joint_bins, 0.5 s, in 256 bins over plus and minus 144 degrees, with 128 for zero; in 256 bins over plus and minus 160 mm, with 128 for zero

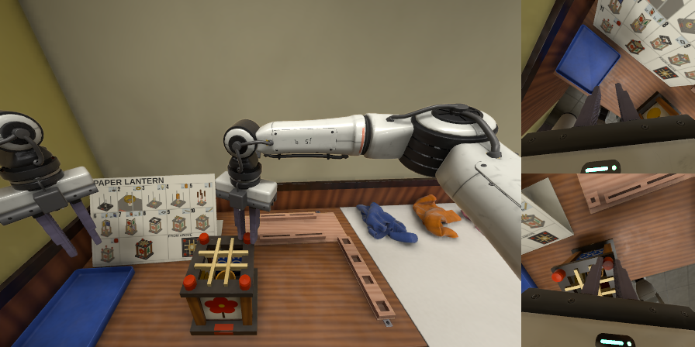R joints 106 22 -103 87 -75 84 -79, 491 -84 996, 0 0 -100, -63 -78 0, 23. L joints 106 42 -100 78 -79 93 -112, 540 280 1026, -1 0 -100, 55 -84 0, 32. Torso joints 380. Base. Camera 157 -24 1374, 83 -23 -50, -27 -96 0

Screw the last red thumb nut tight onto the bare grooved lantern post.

130 127 125 128 130 126 181 39 128 128 128 128 128 128 128 63 128 128 128 128
